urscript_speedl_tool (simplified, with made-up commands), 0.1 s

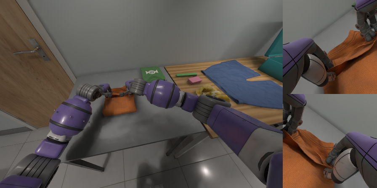R -83 466 443, -12 98 17, -33 -20 92, 14, tips 16 35 122, 20 63 125, 5 65 125, -12 62 122. L -209 467 417, 5 99 16, 6 15 -99, 3, tips 16 -41 123, 21 -57 125, 4 -60 125, -12 -56 122. Base. Head -11 47. Camera 1284, 0 73 68, 100 0 0

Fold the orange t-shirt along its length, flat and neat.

right: speedl(in_tool([-0.005, 0.016, -0.017, 0.36, 0.03, 0.03]), a=5)
right: rq_move(216)
right: set_thumb([0.001, -0.020, 0.010])
right: set_index([0.000, 0.017, 0.000])
right: set_middle([0.000, 0.000, 0.000])
right: set_ring([0.000, 0.015, 0.000])
left: speedl(in_tool([-0.001, -0.007, 0.021, 0.00, 0.00, 0.00]), a=5)
left: rq_move(254)
left: set_thumb([0.000, 0.000, 0.000])
left: set_index([0.000, 0.000, 0.000])
left: set_middle([0.000, 0.000, 0.000])
left: set_ring([0.000, 0.000, 0.000])
set_base([0.000, 0.000, 0.00])
set_head([0.00, 0.00])
